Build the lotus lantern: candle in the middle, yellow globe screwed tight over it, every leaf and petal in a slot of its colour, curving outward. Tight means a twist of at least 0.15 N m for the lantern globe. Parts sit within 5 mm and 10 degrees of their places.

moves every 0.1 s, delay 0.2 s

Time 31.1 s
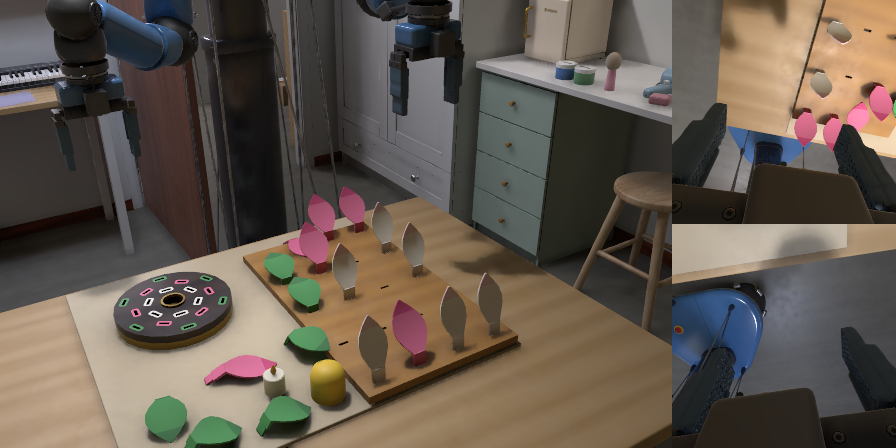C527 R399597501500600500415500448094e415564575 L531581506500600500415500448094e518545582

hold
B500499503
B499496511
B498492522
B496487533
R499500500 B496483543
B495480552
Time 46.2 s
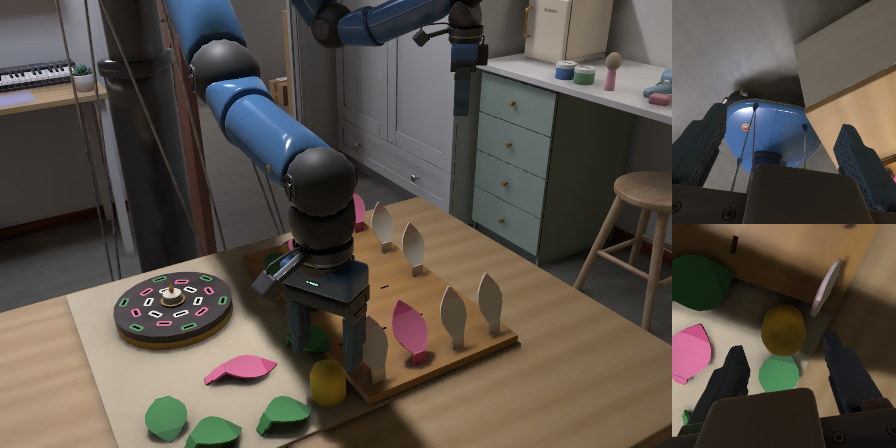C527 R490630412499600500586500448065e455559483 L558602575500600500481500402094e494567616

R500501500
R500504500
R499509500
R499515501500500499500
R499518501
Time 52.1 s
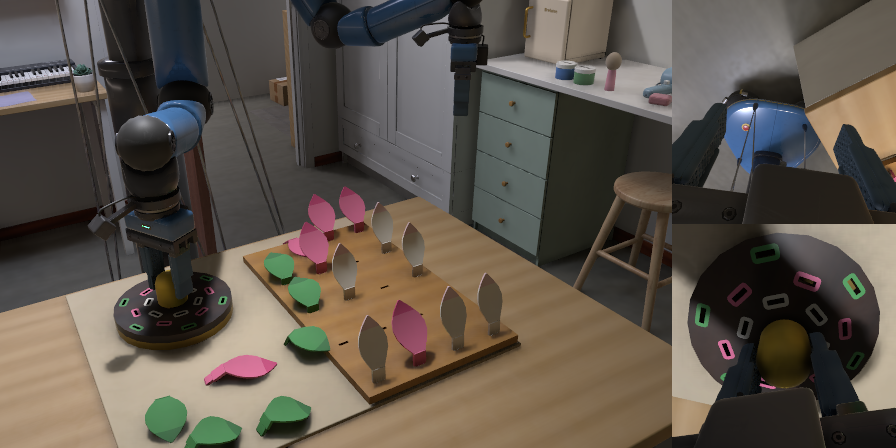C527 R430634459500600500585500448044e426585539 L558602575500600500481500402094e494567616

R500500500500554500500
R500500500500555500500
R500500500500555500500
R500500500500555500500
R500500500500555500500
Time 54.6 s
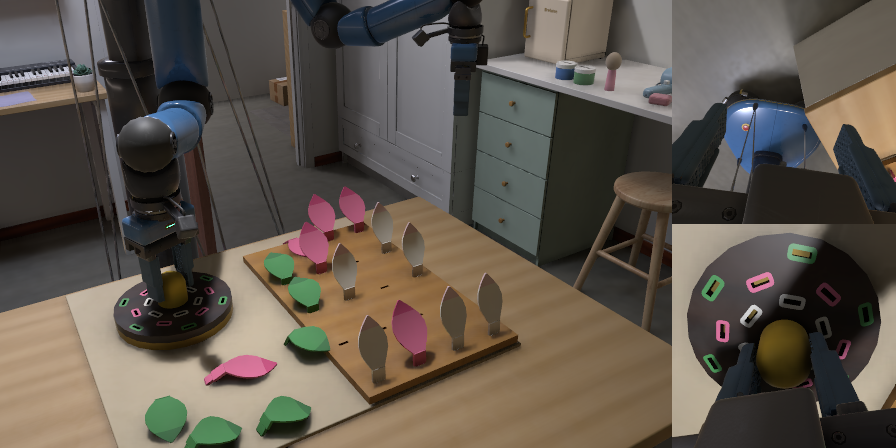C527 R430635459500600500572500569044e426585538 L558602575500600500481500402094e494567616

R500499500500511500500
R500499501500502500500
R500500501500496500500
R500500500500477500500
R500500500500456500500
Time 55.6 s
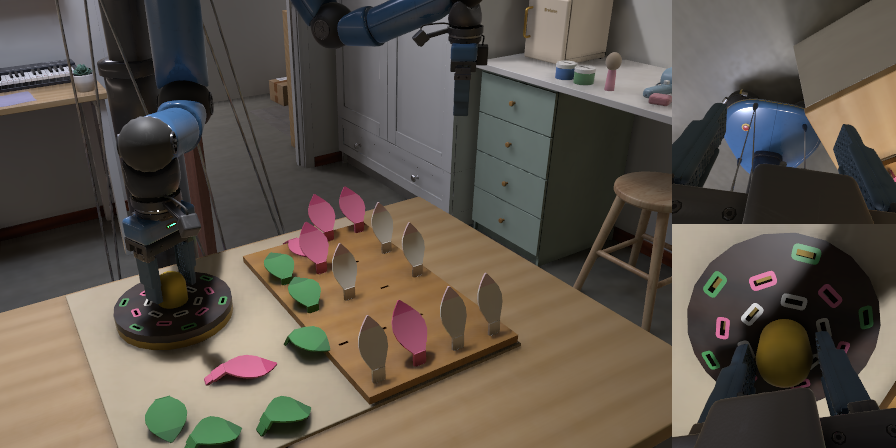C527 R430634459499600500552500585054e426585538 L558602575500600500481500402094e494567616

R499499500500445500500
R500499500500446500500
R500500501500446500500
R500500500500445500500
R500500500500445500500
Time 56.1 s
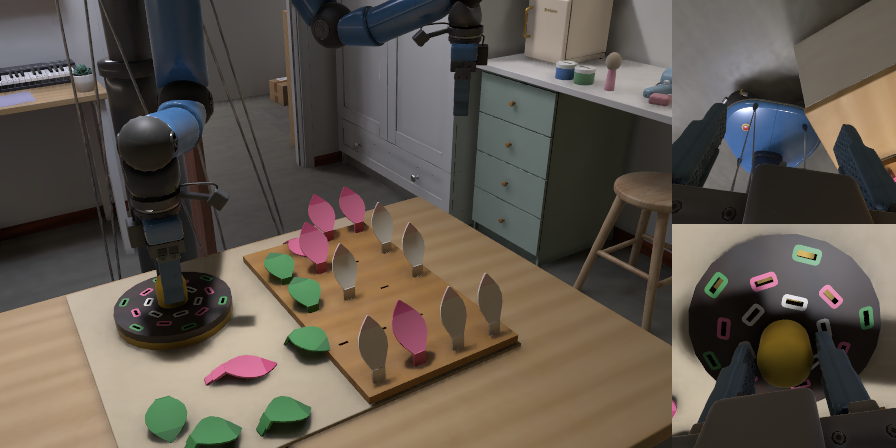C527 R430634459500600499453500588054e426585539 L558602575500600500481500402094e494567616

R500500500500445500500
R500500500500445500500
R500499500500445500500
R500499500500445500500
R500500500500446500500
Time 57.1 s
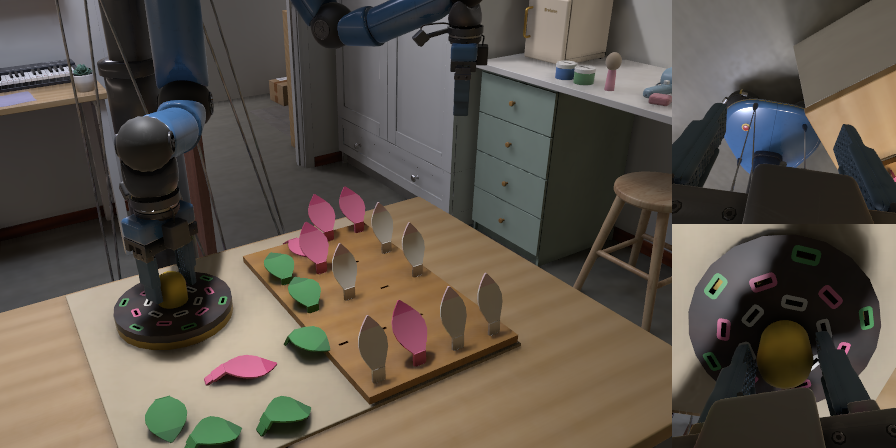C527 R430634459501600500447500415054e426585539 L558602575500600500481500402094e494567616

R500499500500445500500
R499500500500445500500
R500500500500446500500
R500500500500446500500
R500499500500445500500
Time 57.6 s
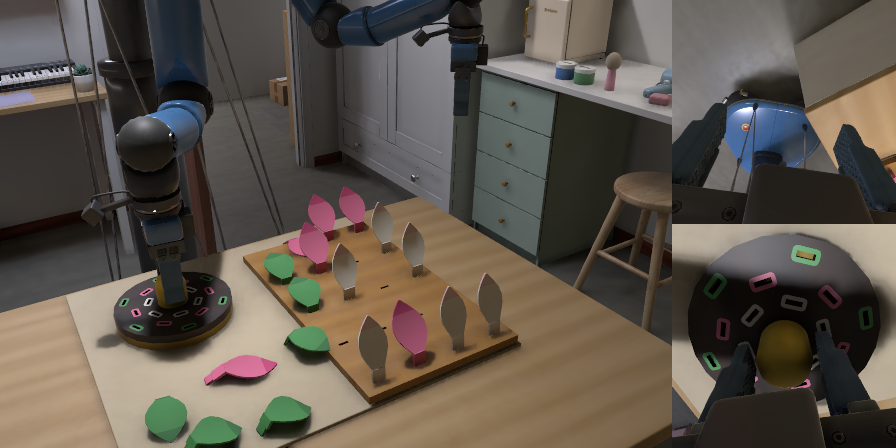C527 R430634459500600500547500412054e426585539 L558602575500600500481500402094e494567616

R500499500500449500493
R500500500500468500500
R500500500500489500500
R500500500500498500493
hold
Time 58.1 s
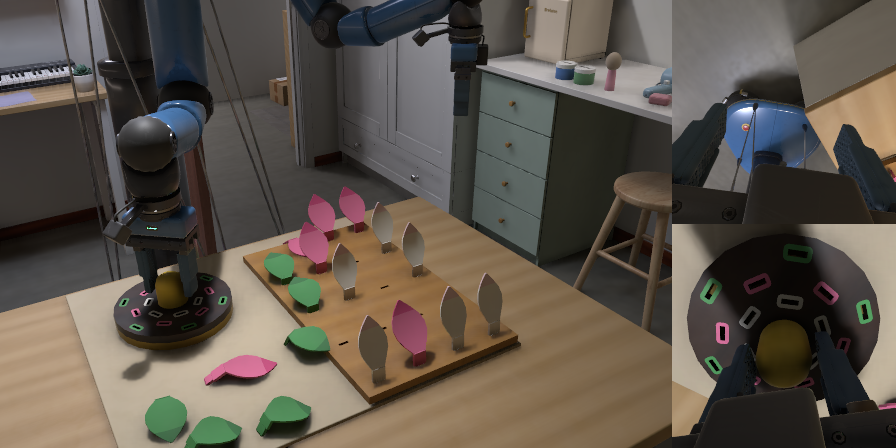C527 R430634459500600500598500481047e426585538 L558602575500600500481500402094e494567616

hold
hold
R500500500500501500493
R500500500500501500504
hold
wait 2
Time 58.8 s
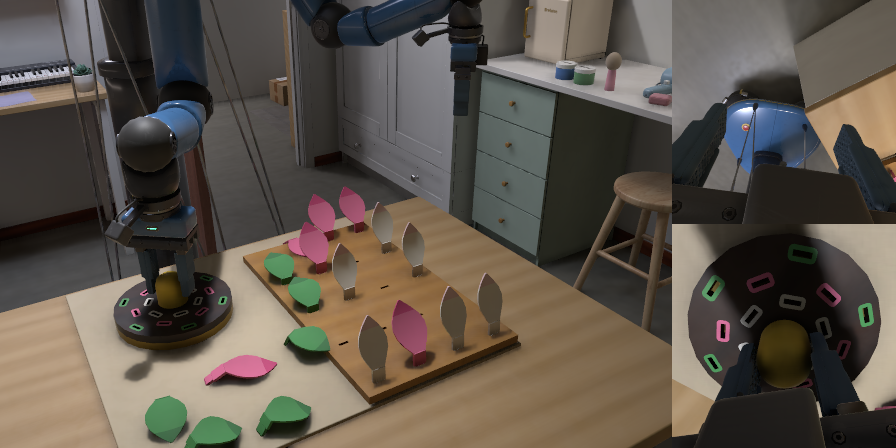C527 R430634459500600500598500482044e426585538 L558602575500600500481500402094e494567616

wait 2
R500500500500523499500
R500500500499546499500
R500500500499554500500
R500500500500554500500
R500500500500555500500
R500500500500555500500
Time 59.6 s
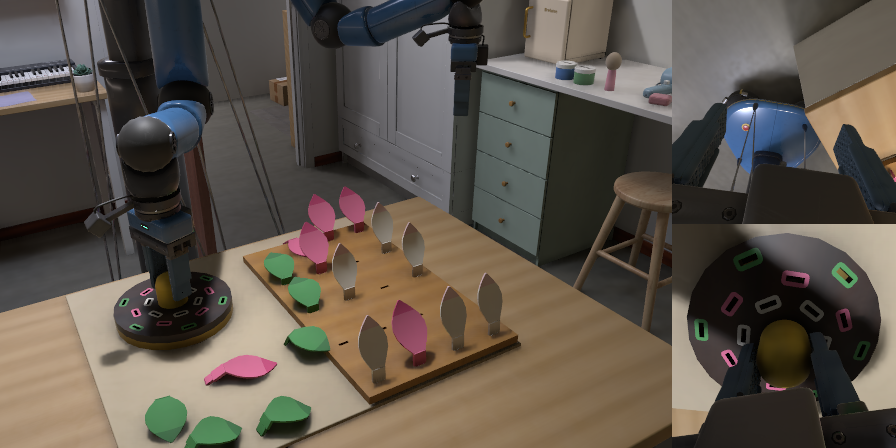C527 R430635459500600500568500426044e426585539 L558602575500600500481500402094e494567616

R500500500500555500500
R500500500499555500500
R500500500499555500500
R500500500500555500500
R500500500500555500500
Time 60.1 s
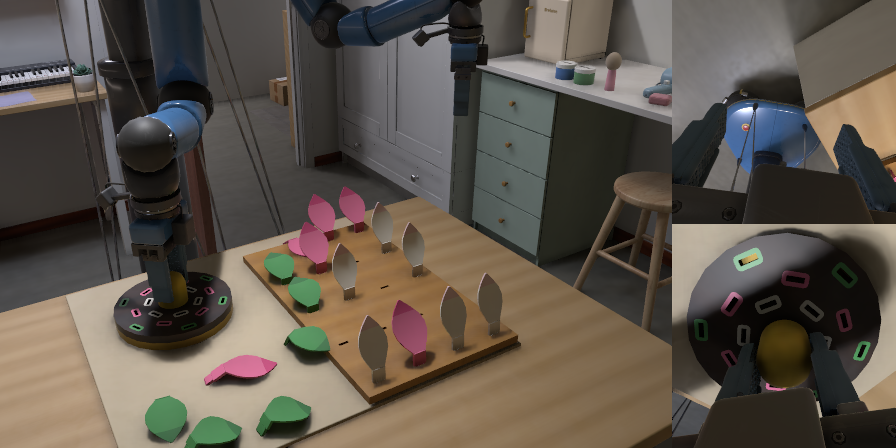C527 R430635459500600500470500405044e426585539 L558602575500600500481500402094e494567616

R500500500499555500500
R500500500500554500500
R500500500500555500500
R500500500500555500500
R500500500500555500500
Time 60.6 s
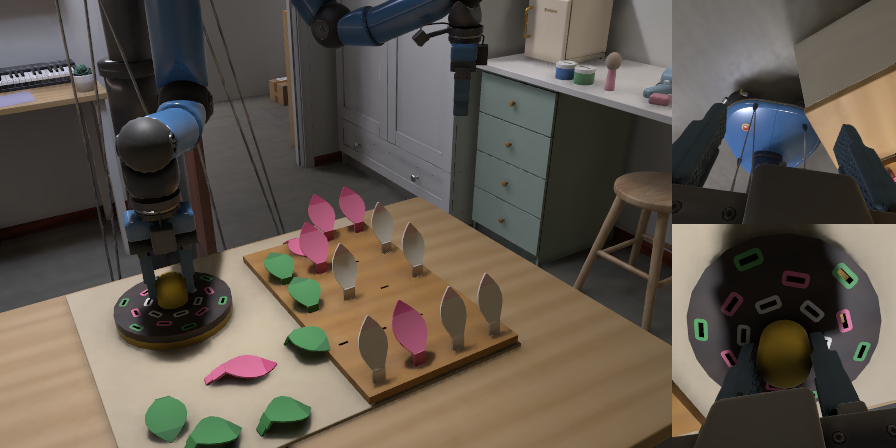C527 R430635459500600500403500478044e426585539 L558602575500600500481500402094e494567616

R500500500500555500500
R500500500500555500500
R500500500500555500500
R500500500500554500500
R500500500500555500500
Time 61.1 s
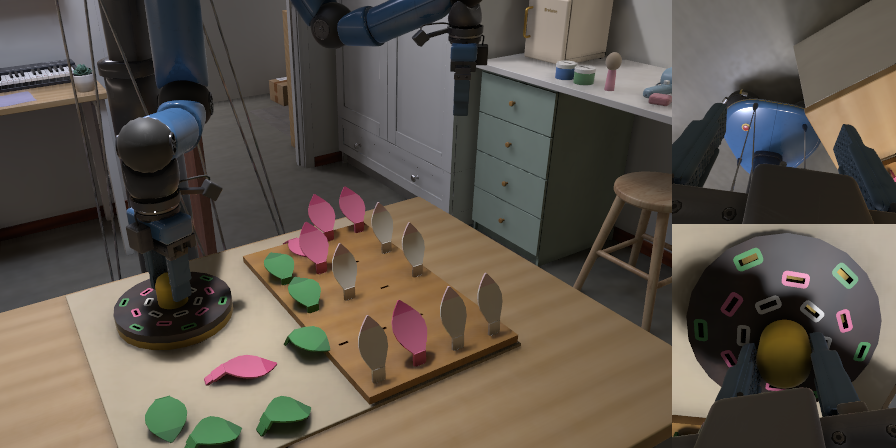C527 R430635459500600500432500573044e426585539 L558602575500600500481500402094e494567616

R500500500500555500500
R500500500500555500500
R500500500500555500500
R500500500500555500500
R500500500500555500500
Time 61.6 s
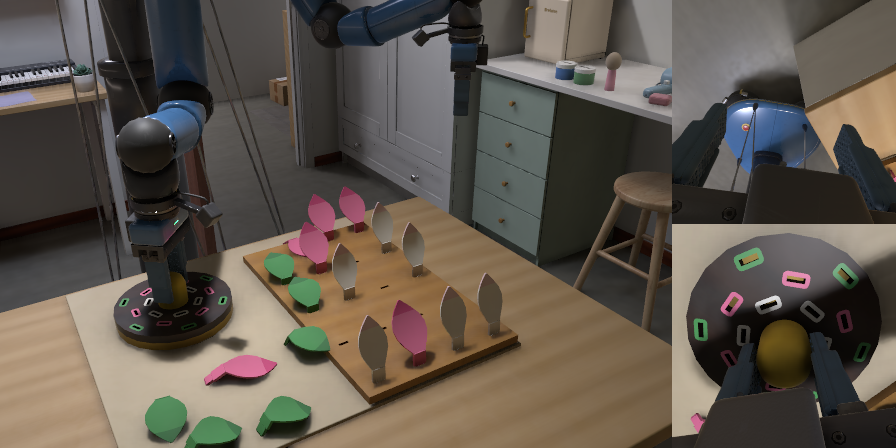C527 R430635459500600500529500596044e426585539 L558602575500600500481500402094e494567616

R500500500500555500500
R500500500500551500510
R500500500500531500500
R500500500500511500500
hold
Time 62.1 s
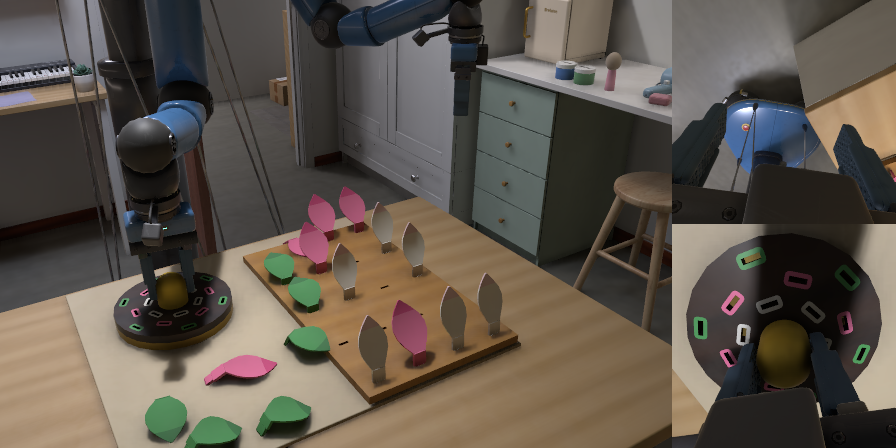C527 R430635459500600500596500530044e426585539 L558602575500600500481500402094e494567616

hold
hold
R500499500500496500500
R500499500500477500500
R500500500500456500500
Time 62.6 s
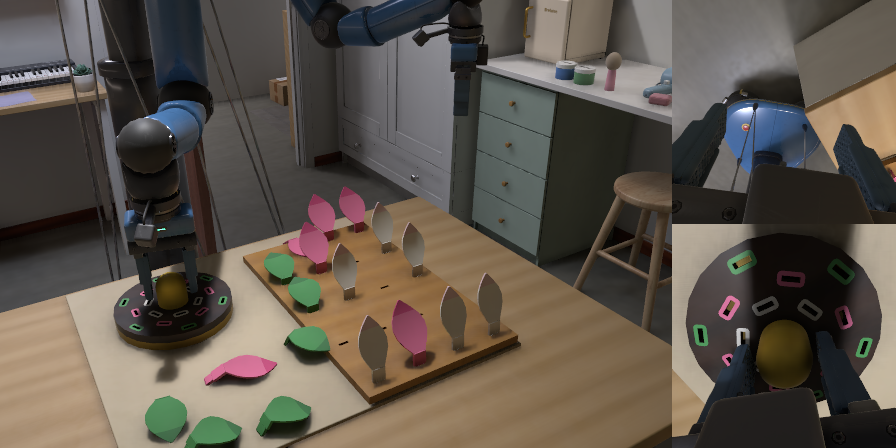C527 R430635459500600500596500526054e426585539 L558602575500600500481500402094e494567616

R500500500500446500500
R500500500500445500500
R500500500500445500500
R500500500500445500500
R500499500500445500500
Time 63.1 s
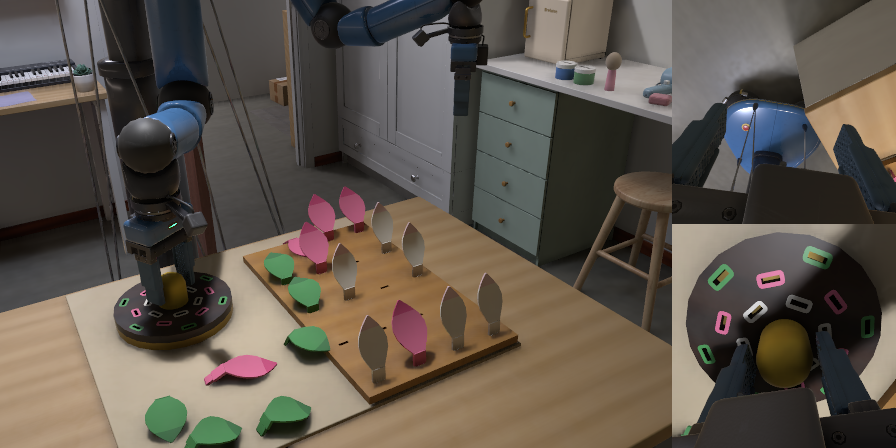C527 R430635459500600500543500590054e426585539 L558602575500600500481500402094e494567616

R500499500500449500493
R499500500500468500500
hold
hold
R500500500500500500493
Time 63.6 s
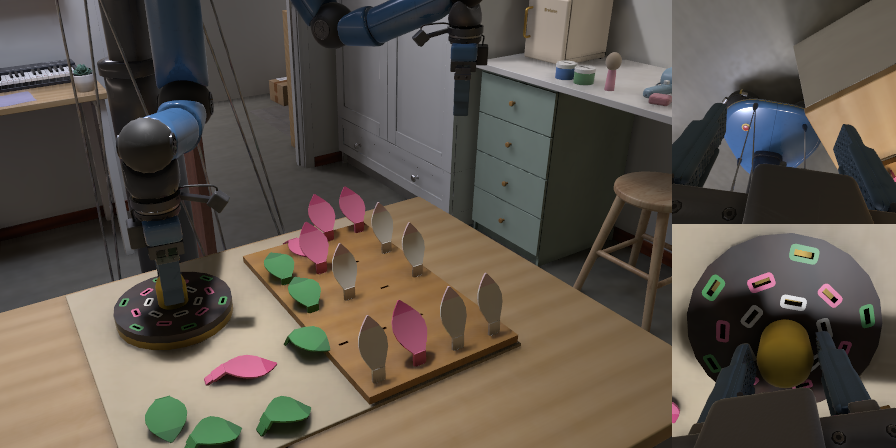C527 R430635459500600500464500593054e426585539 L558602575500600500481500402094e494567616

hold
R500499500500500500493
hold
R500499500500504500500
R500500500500523500500
R500500500500544500500
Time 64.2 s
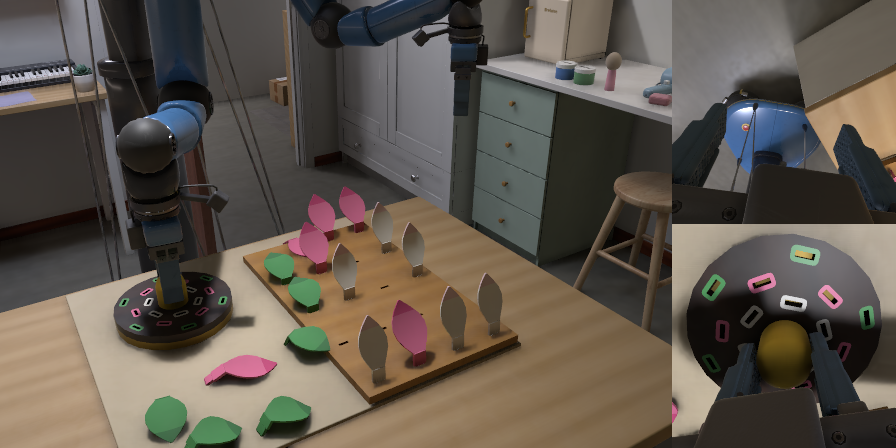C527 R430635459500600500465500594044e426585539 L558602575500600500481500402094e494567616

R500500500500554500500
R500500500500555500500
R501500500500555500500
R501500500500555500500
R500501500500555499500
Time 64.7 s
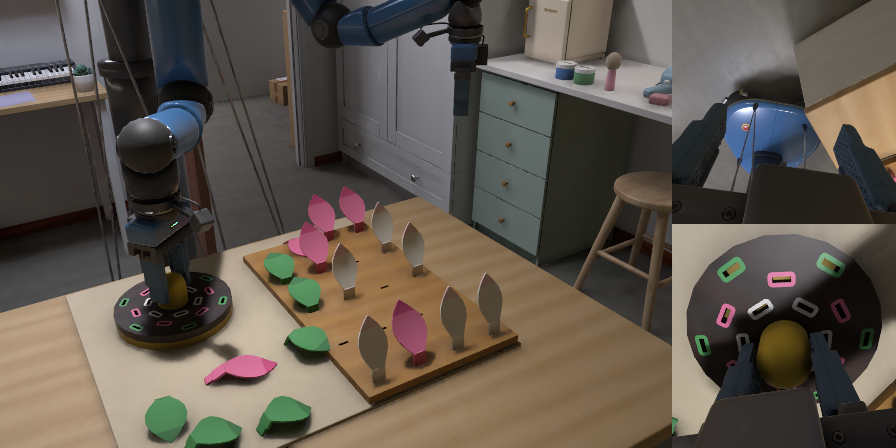C527 R430635459500600500548500588044e426585539 L558602575500600500481500402094e494567616

R500501500500552499500
R500500499500533500504
R500500500501512500504
hold
hold
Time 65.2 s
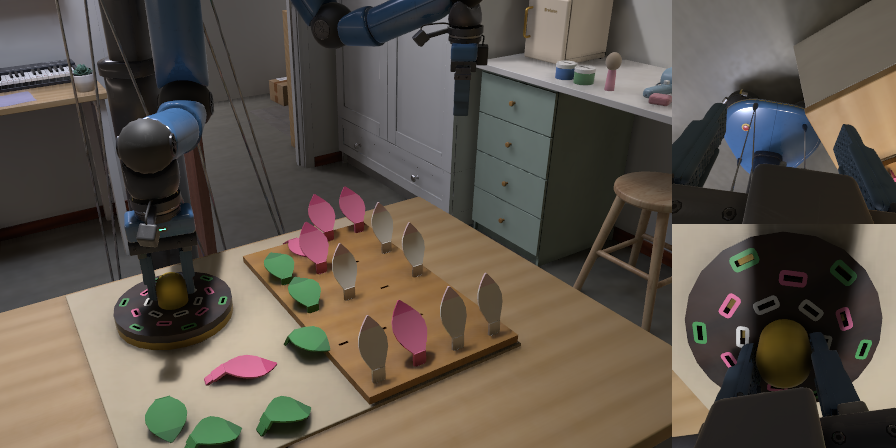C527 R430635459500600500596500528044e426585539 L558602575500600500481500402094e494567616

hold
hold
hold
R500500500500501500513
hold
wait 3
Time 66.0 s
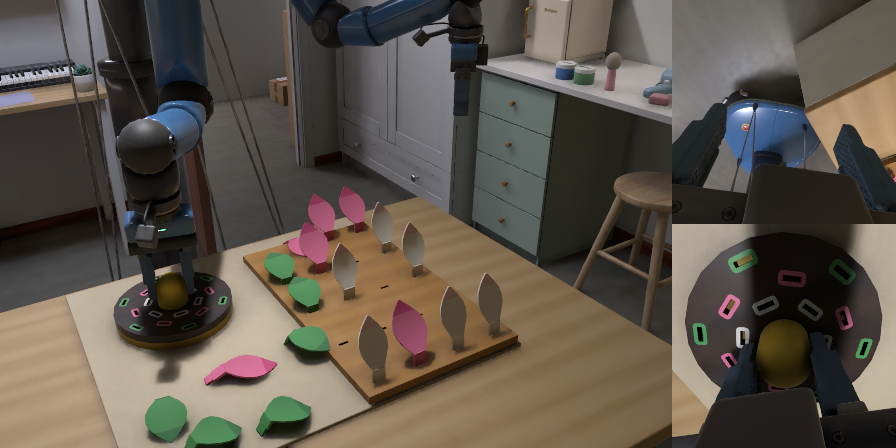C527 R430635459500600500596500527048e426585538 L558602575500600500481500402094e494567616

hold
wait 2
R500494500
R500487499500500500505
R502479494500499500500
R507476487500496500500
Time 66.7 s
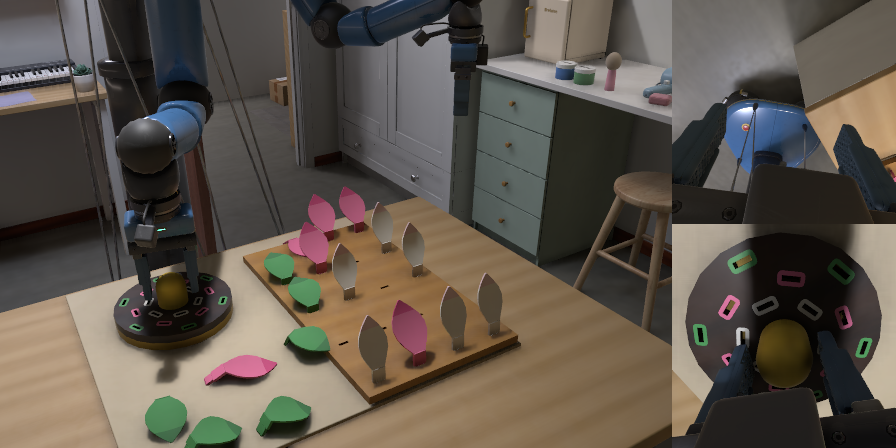C527 R430634459500600500597500526057e426585538 L558602575500600500481500402094e494567616

R519484476500490500500
R532494467500484500500
R544502473500480500500
R552505482500478500500
R555506487499476500500
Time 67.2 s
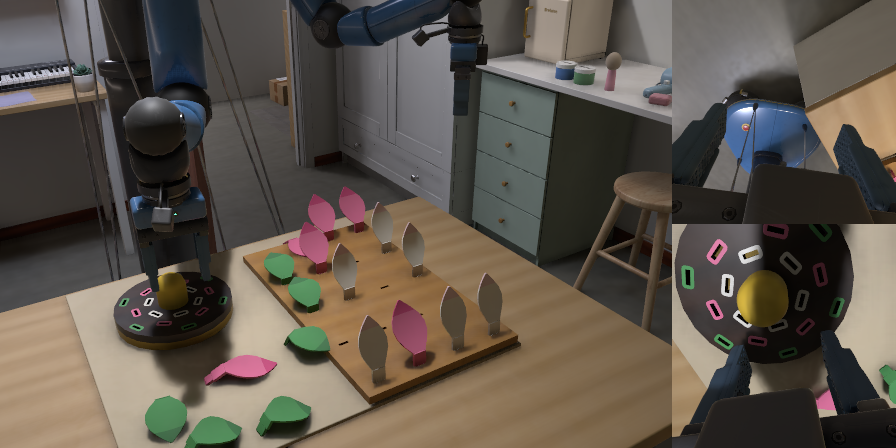C527 R439626449500600500592500540062e428584527 L558602575500600500481500402094e494567616

R554505487499476499500
R551505484500478499500
R549506480500479499500
R542506479500484500500
R533505482500489500500
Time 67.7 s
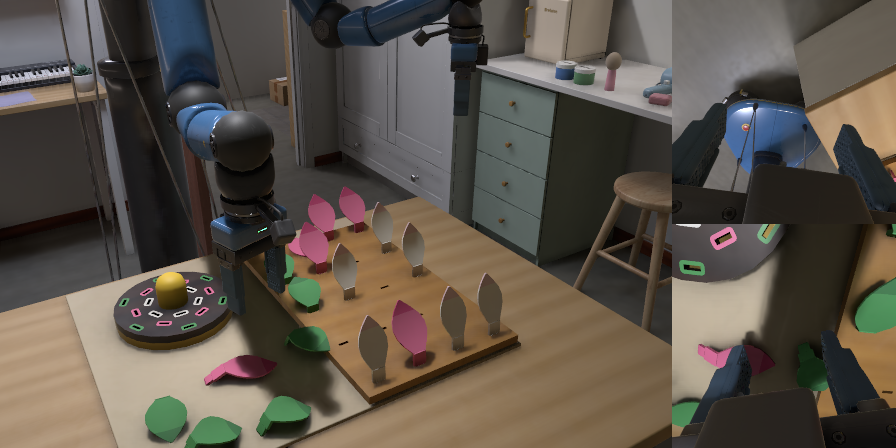C527 R468629441500600500566500575062e437581514 L558602575500600500481500402094e494567616

R520506489499494499500
R509507495499497499500
R503504499
hold
hold
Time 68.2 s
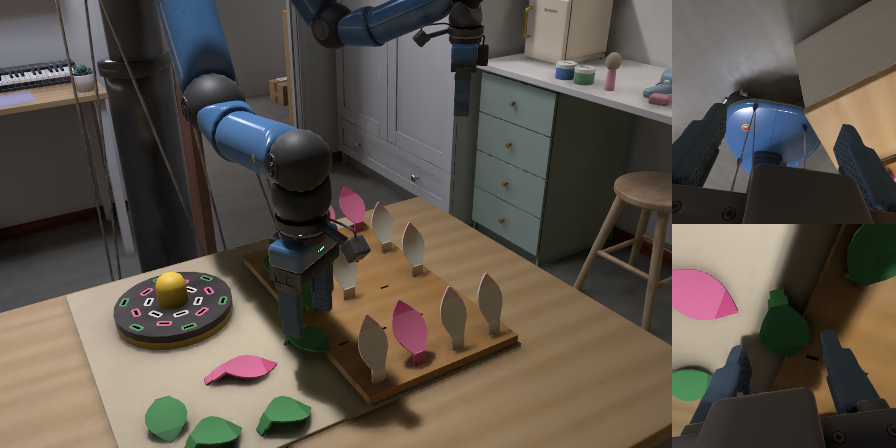C527 R483633434500600500551500586062e446576504 L558602575500600500481500402094e494567616

R499501500
hold
R500504500
R500508500500499500500
R500514500
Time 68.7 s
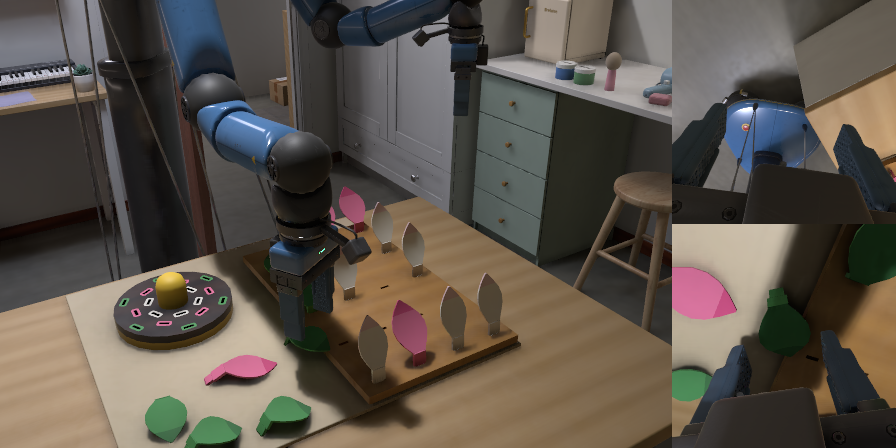C527 R484633434500600500551500586062e445576504 L558602575500600500481500402094e494567616

R500518500500499500500
R500516500
R500511500500499500475
R500506501
hold
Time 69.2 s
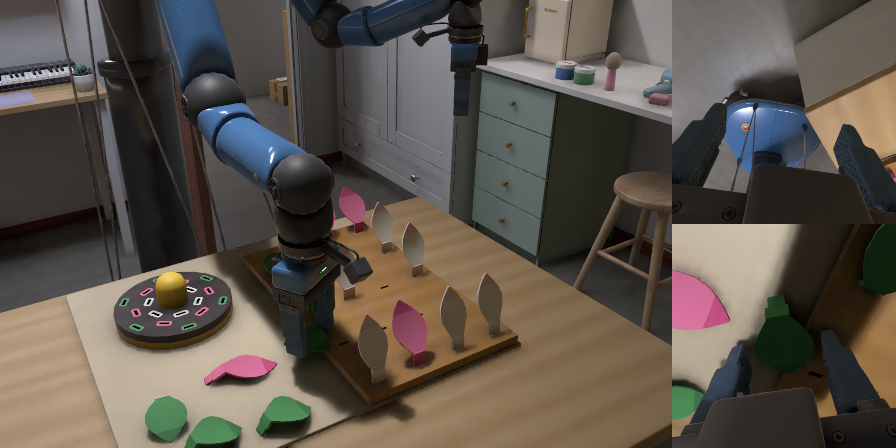C527 R484640434500600500549500587062e446575504 L558602575500600500481500402094e494567616

hold
hold
hold
R500499500
R500494500
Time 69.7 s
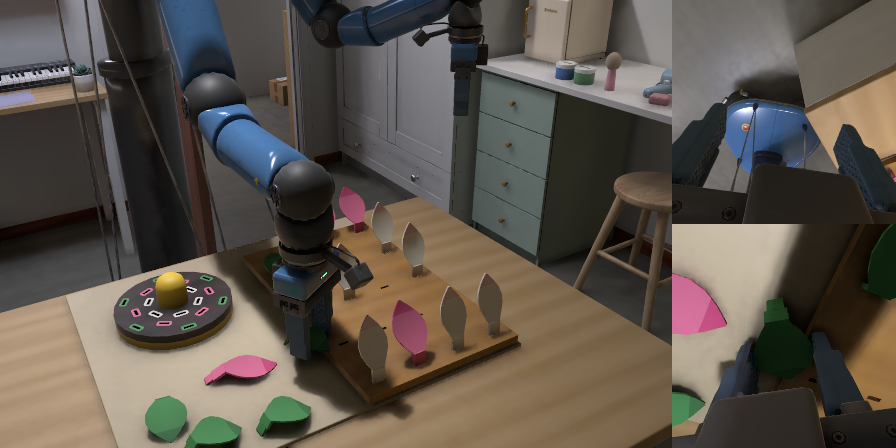C527 R484642434500600500549500587046e446575504 L558602575500600500481500402094e494567616

R497488500500501500500
R486485500498504498500
R473485500495509497500
R459486499490516493500
R450487499486521489500
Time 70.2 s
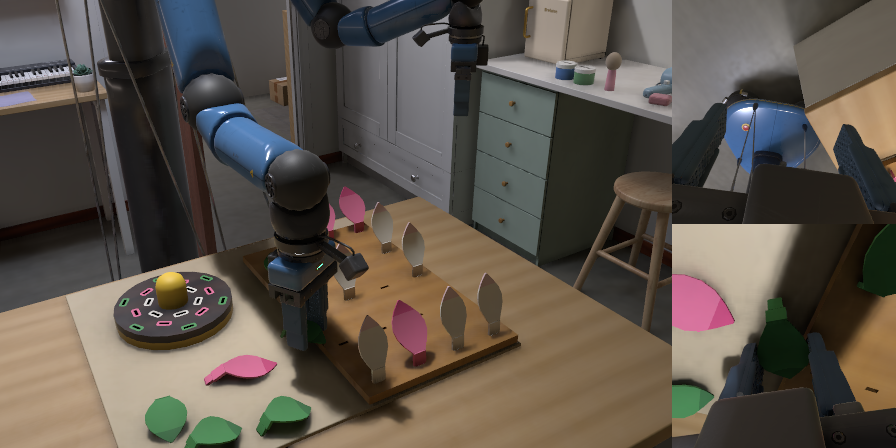C527 R481638434501600499551501586041e444577506 L558602575500600500481500402094e494567616

R447487500484524486500
R448487501484524485500
R453489503486519487500
R461492505490514490500
R474499506495508494500
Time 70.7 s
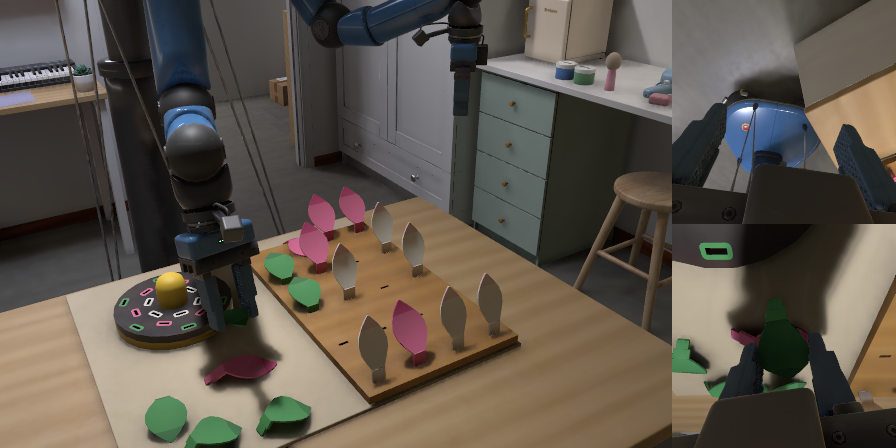C527 R455630433517594472580503560041e429584527 L558602575500600500481500402094e494567616

R487505507
R495505504
hold
hold
hold
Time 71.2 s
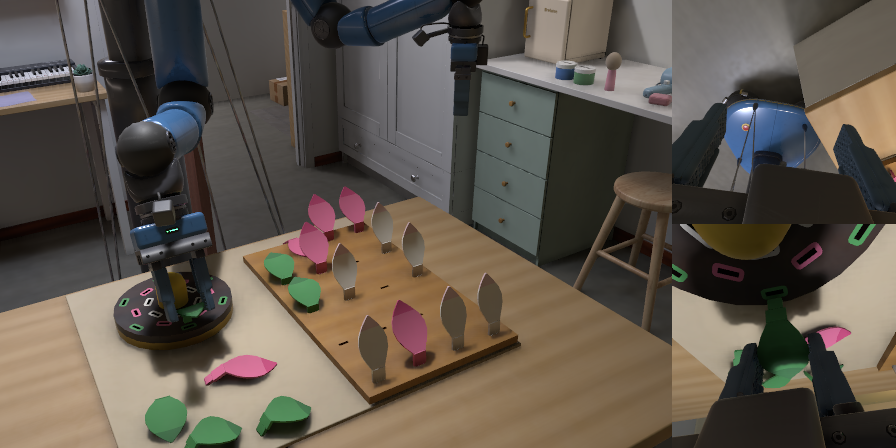C527 R443630436522589461588500548041e426585538 L558602575500600500481500402094e494567616

R500500500
R501502500499500500500
R501504500
R500505501
R500505501
R500505500
